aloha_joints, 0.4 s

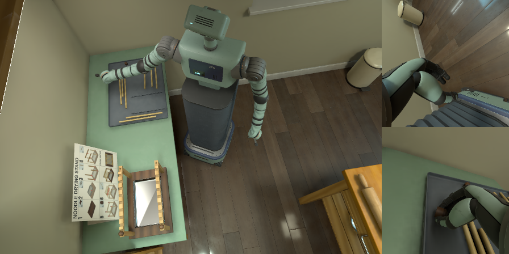R joints 0 37 54 46 9 -97 161, 36 -771 820, -1 -37 -93, -100 1 0, 19, tips 12 25 104, 18 52 106, 3 61 105. L joints -12 16 -10 46 38 -69 148, 39 354 555, 5 -40 -92, 79 -55 28, 30, tips 13 -18 104, 17 -61 105, 3 -60 105. Torso joints 369. Base. Camera 824 275 2300, -36 -20 -91, -36 93 -6
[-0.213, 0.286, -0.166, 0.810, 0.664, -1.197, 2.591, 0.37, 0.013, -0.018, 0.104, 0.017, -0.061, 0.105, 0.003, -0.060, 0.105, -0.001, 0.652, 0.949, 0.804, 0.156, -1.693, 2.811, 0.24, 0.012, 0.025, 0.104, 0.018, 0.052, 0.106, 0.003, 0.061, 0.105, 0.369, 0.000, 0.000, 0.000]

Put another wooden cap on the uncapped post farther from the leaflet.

[-0.213, 0.286, -0.166, 0.809, 0.664, -1.197, 2.590, 0.37, 0.013, -0.018, 0.104, 0.017, -0.061, 0.105, 0.003, -0.060, 0.105, -0.014, 0.626, 0.993, 0.915, 0.178, -1.783, 2.796, 0.07, 0.013, 0.028, 0.105, 0.018, 0.052, 0.105, 0.003, 0.060, 0.105, 0.369, 0.000, 0.000, 0.000]
